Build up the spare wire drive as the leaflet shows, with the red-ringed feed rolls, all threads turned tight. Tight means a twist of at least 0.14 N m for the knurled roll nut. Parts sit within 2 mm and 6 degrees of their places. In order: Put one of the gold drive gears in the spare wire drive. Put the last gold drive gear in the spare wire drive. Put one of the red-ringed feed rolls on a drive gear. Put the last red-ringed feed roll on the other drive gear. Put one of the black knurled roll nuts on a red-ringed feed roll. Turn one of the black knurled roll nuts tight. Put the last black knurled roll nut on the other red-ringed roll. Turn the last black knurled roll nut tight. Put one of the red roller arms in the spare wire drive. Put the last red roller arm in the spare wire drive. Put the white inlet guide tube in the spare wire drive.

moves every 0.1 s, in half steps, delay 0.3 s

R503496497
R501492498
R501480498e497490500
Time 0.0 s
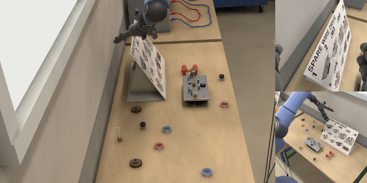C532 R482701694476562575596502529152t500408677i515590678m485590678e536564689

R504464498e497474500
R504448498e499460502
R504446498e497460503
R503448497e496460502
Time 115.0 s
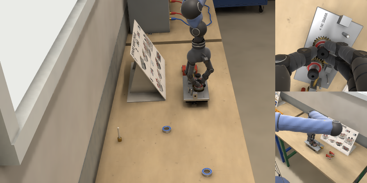C532 R553758680501600500400501495011t500483676i515515677m485518678e588637774

R501494498500500500500i500480491
Rt500525487i500482492m500479491
Rt500512495i500492497m500490497
Rt500499500i500501500m500501500
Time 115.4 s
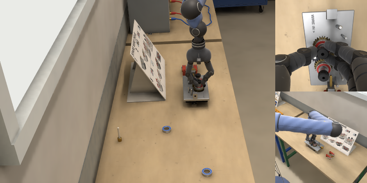C532 R553758680501600500402501518012t500482676i515515677m485518678e588638775

R501494498500498500500t500498500i500502500m500502500
R501496498500496500500t500498500i500503500m500503500
R501496498500470500500t500497500i500503500m500504500e500492503
R503496500500432500500t500495500i500507500m500505500
R503496500499408502500t500495500m500503500
R503498500499402502500m500502500e502488504
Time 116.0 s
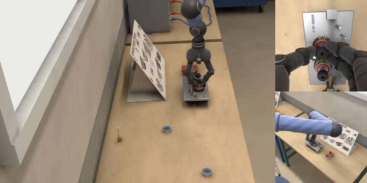C532 R553757680501600500400501510019t500478676i515518678m485521678e588637775

R502498501499402502500t500499500
R502496501499402502500
R502496501499402502500
R500496500499400502500e498490499
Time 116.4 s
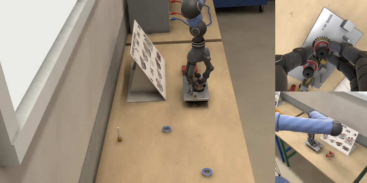C532 R553757681501600500412500452028t500474677i515524678m485524678e588636775

R498496499499400502500
R498496499499402502500e495486496
R500496500500402503500
R500496497500402503500
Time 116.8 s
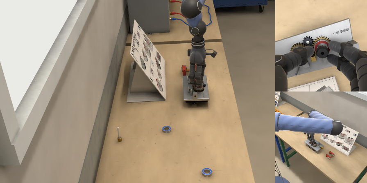C532 R552757681501600499466500406028t500474677i515524678m485524678e587634775

R501498496500402500500
R500496497500402500500e496488499
R500496497499402502500
R499496494499400502500
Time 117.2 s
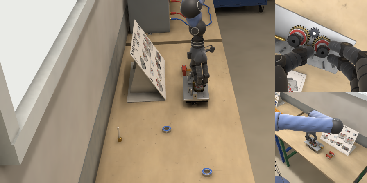C532 R552757681501600500536499407028t500474677i515524678m485524678e586631774

R503496497499400502500e497488497
R501496496499402502500
R501496496499402502500
R503496497500402500500e496488499
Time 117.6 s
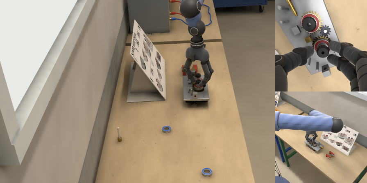C532 R551757681501600500589499454028t500474677i515524678m485524678e585630773

R503496497499402502500
R502496494499402502500
R504496495499402502500e497490497
R503496497499400502500
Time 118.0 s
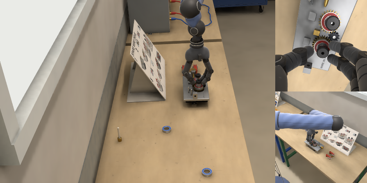C532 R551756681501600500597499524028t500474677i515524678m485524678e583627772

R504496498499400502500e497486497
R505498497500424500500
R503496497500462500500
hold
